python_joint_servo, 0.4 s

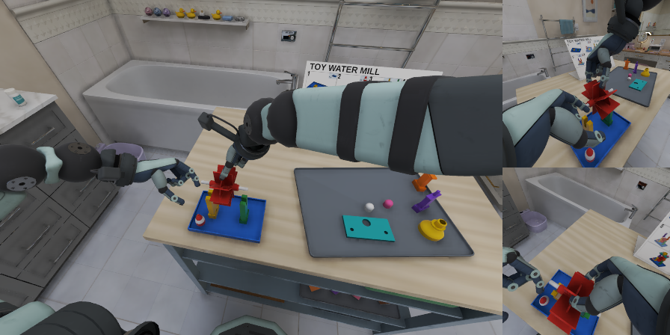R joints 152 -7 47 99 12 -27 44, 427 141 185, -33 44 -84, 94 3 -35, 18, tips 13 18 104, 12 58 105, 6 38 53, -9 35 47. L joints 132 94 71 133 52 -26 -33, 365 211 169, -20 -67 -71, -96 29 0, 26, tips 13 -12 105, 13 -66 105, 5 -36 62, -9 -34 55. Torso joints 668. Base. Head 12 48. Camera 130 19 549, 65 14 -74, 21 -98 0
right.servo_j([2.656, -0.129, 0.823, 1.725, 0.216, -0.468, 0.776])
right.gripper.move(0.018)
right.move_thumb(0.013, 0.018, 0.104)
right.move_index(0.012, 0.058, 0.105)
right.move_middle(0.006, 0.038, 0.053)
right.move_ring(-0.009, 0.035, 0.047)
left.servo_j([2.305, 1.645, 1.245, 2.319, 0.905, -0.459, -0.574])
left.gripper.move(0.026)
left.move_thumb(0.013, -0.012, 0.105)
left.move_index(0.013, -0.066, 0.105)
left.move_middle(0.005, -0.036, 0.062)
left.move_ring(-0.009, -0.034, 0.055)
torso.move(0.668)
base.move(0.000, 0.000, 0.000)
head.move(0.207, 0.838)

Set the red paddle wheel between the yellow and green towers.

right.servo_j([2.594, -0.165, 0.798, 1.766, 0.211, -0.357, 0.772])
right.gripper.move(0.003)
right.move_thumb(0.014, 0.032, 0.101)
right.move_index(0.015, 0.043, 0.100)
right.move_ring(-0.009, 0.036, 0.047)
left.move_index(0.012, -0.065, 0.105)
left.move_middle(0.005, -0.037, 0.062)
left.move_ring(-0.009, -0.034, 0.056)
